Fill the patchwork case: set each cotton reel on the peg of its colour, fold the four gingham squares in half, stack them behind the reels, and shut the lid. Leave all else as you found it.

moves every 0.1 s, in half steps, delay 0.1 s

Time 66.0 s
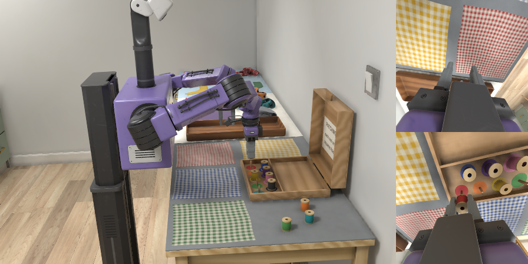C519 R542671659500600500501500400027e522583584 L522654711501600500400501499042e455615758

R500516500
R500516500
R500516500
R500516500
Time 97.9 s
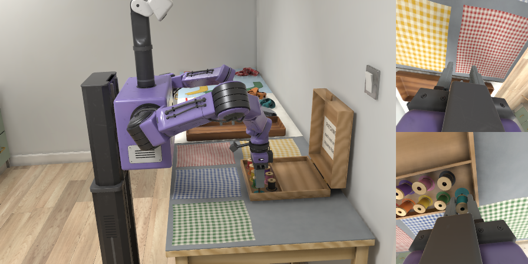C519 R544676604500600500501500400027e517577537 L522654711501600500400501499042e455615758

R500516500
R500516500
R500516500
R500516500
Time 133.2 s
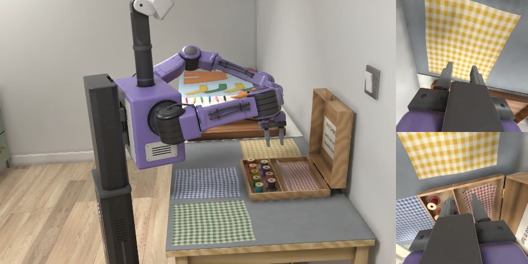C519 R568663668507600500600493501044e545595588 L567663716507600500400507499044e485583733

R509512585502500510500 L507510584502500510500
R506508564 L504508563501500507500
R504504545503500504500 L504506545502500505500
R504504524 L503504526
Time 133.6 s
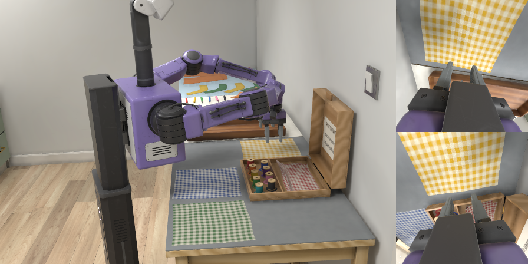C519 R569665684500600500600500501044e538600607 L568665731501600500400501499044e487589733

L503500513501500503500
R503500504500500500500 L500500504
hold
hold
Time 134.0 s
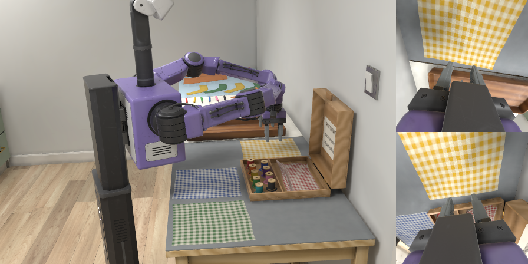C519 R569665686500600500600500501044e537601609 L569666733499600500400499499044e488590733

hold
R500508500 L500506500
R498516499 L501516498
R496532498 L501532498
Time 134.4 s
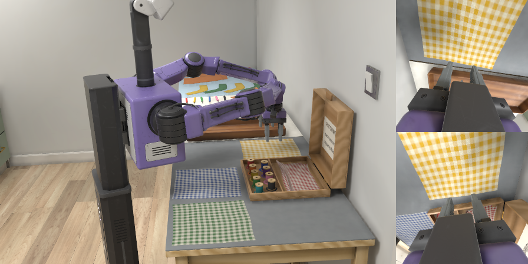C519 R569666686500600500600500501044e537601609 L569666733499600500400499499044e488590733

R497546496500502500500e504526497 L503546499501502498500
R497558496e501534498 L503556499e506532501
R497564496 L501562498
R498560499501502498500 L501558498
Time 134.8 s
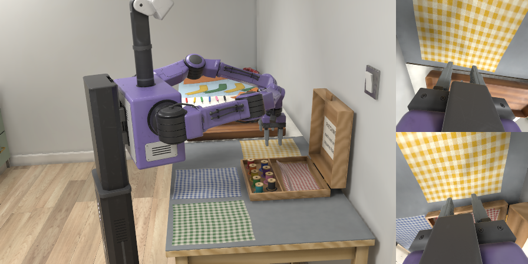C519 R569673686500600500600500500044e537605609 L569673733500600500400500500044e489594733

R498554499 L501554498498502499500
R498546499 L501544498
R498538499 L500538500
R500528500 L500528500500500500500
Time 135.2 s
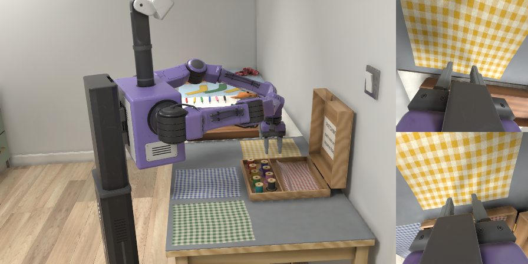C519 R569680686500600500600500499044e537608609 L569680733500600500400500501044e490598732

R500520500 L500520500
R500512500 L500512500
hold
hold
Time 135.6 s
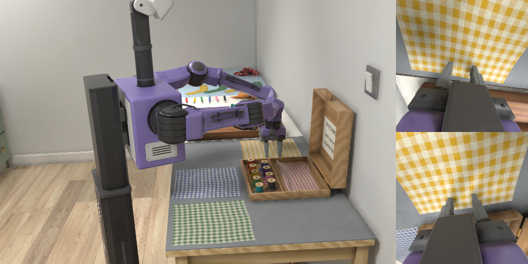C519 R569684686500600500600500499044e536610610 L569684733500600500400500501044e491600731

hold
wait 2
R500504500 L500504500
R500506500 L500508500
R500510500 L500510500
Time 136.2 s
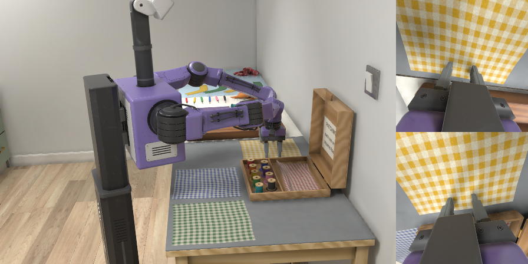C519 R569685686500600500600500499044e536611610 L569685733500600500400500501044e491600731

R500510500 L500510500
R500510500 L500512500
R500512500
hold
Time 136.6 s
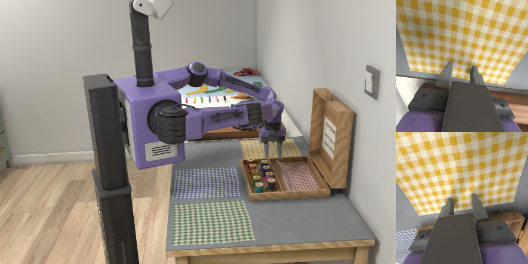C519 R569685686500600501600500499044e536611610 L569685733500600500400500501044e491601731

hold
R500512500497500501497 L500512500500500500497
hold
R503510499500500500497 L500510500500500500497
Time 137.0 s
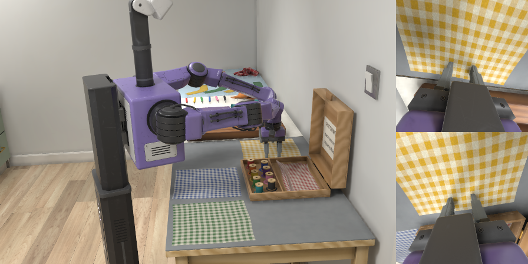C519 R568685686500600500600500499041e536611611 L569685733500600500400500501041e491601731

R503510499500500500500
R503510499500500500497 L503510499500500500497
hold
R503510499500500500497 L503510499500500500497
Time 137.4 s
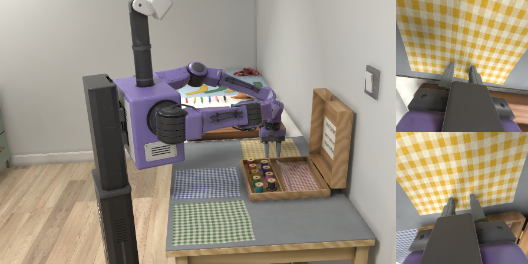C519 R568685686500600500600500499037e536611611 L569685733500600500400500501037e491601731

hold
R504508500500500500497 L504510500500500500497
hold
R504510500500500500497 L502510501500500500497
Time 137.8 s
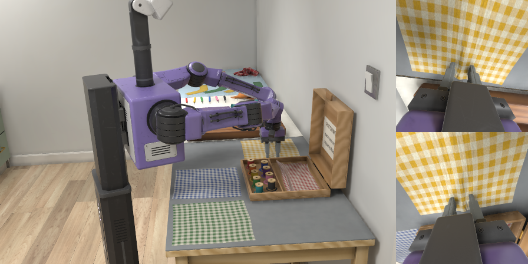C519 R568685686500600500600500500032e536611611 L569685733500600500400500501032e491601731

hold
R504510500500500500497 L502510501500500500497
hold
R503510499498500499497 L504510500500500500497
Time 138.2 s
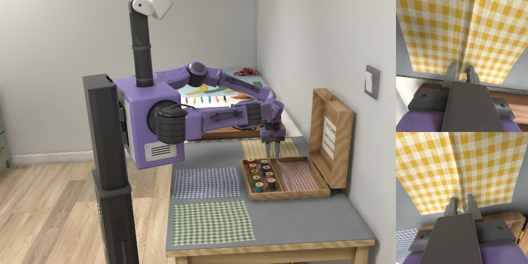C519 R568685686500600501600500500028e536611611 L569685733500600500400500501028e491601731

hold
R503508499500502500497 L503510499500500500497
R504510500
R504510500500500500497 L502510501500500500497
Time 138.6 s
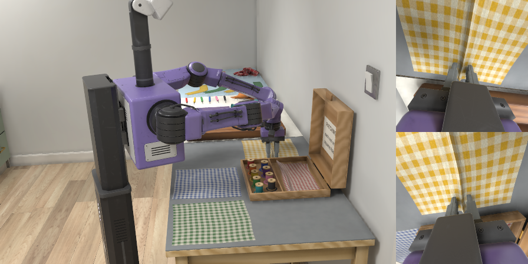C519 R568685686500600500600500499023e536611611 L569685733500600500400500501024e491601731

hold
R504510500500500500497 L504510502500500500497
hold
R504508500500500500497 L504512502500500500497
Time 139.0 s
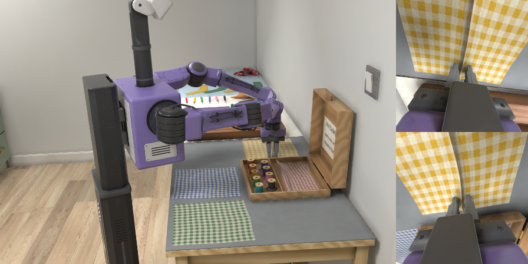C519 R568685686500600500600500499019e536611611 L569685733500600500400500501019e491601731

hold
R504510500500500500497 L502510501500500500497
hold
R504510500500500500497 L502510501500500500497
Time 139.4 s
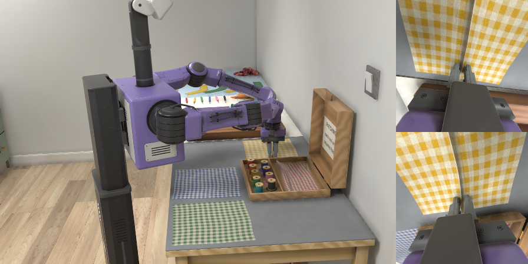C519 R568685686500600501600500500014e536611611 L569685733500600500400500501015e491601731

hold
R504510500500500500497 L504512502500500500497
hold
R503510499500502500497 L504510502500500500497
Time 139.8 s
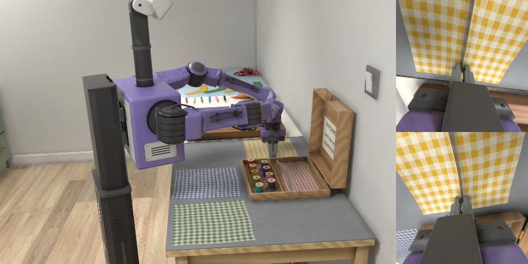C519 R568685686500600501600500500009e536611611 L569685733501600500400501501010e491600731

hold
L502510501500500500497
hold
L502512501
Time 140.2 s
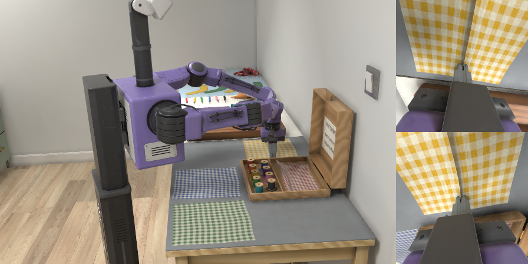C519 R568685686500600501600500499002e536611610 L569685733501600500400501501002e491600731

hold
L502510501
L502510501499500502508
hold
L502512501
hold
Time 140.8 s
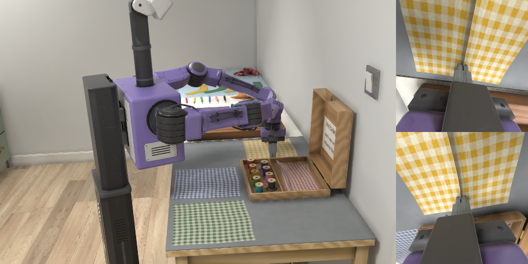C519 R568685686500600501600500499002e536611610 L569685733500600500400500501002e491601731

hold
L502510501
hold
hold
hold
L502512501
hold
L502510501
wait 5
R504510500498500499497 L502512501500500500504
hold
hold
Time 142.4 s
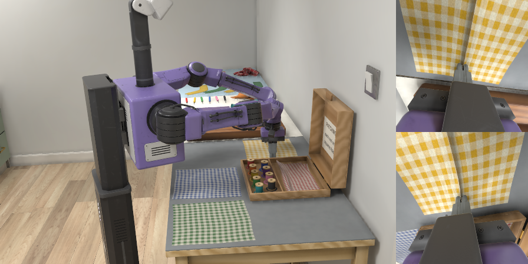C519 R568685686501600500600499499002e536611611 L569685733501600500400501501002e491601731

R504510500499500502504
hold
hold
R504510500500500500500
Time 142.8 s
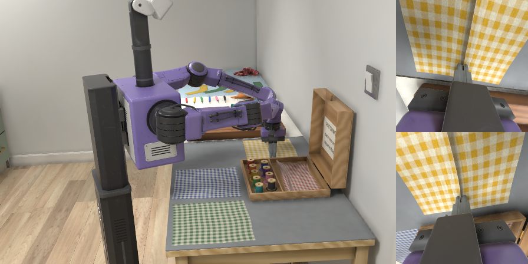C519 R568685686500600500600500499002e536611611 L569685733501600500400501501002e491601731

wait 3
R504506500 L502506501
R504500500 L502500501
R504488500 L502490501
R504476500 L502478501
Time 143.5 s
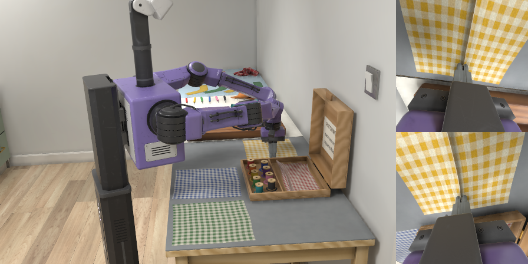C519 R568685686500600500600500499002e536611611 L569685733500600500400500501002e491600731

R501460498 L500460500
R499446497 L500446500
R499436497 L500436500
R501432498 L500432500
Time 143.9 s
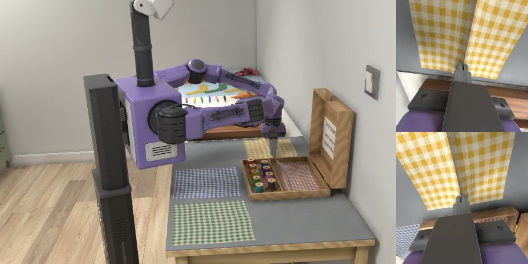C519 R569679685500600500600500499002e537608610 L569679733501600500400501501002e490597732

R501428498e505466494 L500430500499500502500
R501426498e504466493 L501428498
R500426496498500499500e503468490 L501426498500500500500
R503426495499500497500 L502424496501500498500
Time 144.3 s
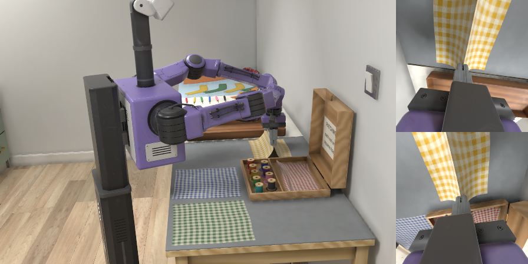C519 R569668685500600500600500499002e538602608 L569669733500600500400500501002e488592732

R503426495498500495500 L502426496500500496500
R503426495 L503426495500500496500
R504428496498500495500 L503428495501500494500
R504432493500500496500 L503432495e485472504
